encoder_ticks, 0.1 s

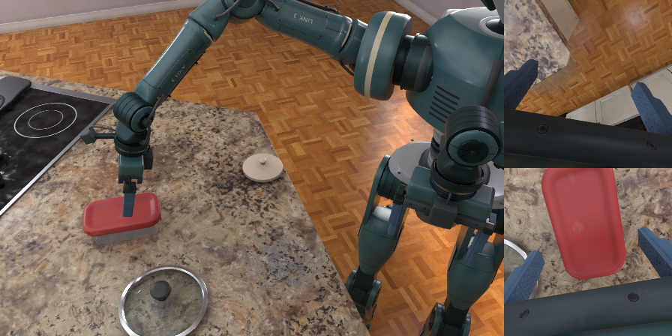R joints -41 127 -7 73 -49 44 35, 455 -627 124, 16 -20 -97, -77 -64 0, 110. L joints 106 12 -90 92 -74 93 -100, 416 -17 251, 0 0 -100, 0 100 0, 110. Torso joints 489. Camera 954 -50 821, -66 -35 -67, -46 89 -2
1586,3490,1972,2874,1485,2552,2447,110,3256,2186,1029,3089,1206,3111,910,110,489

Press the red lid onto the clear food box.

1700,3514,1903,2958,1467,2565,2480,110,3256,2185,1029,3088,1205,3110,909,110,489
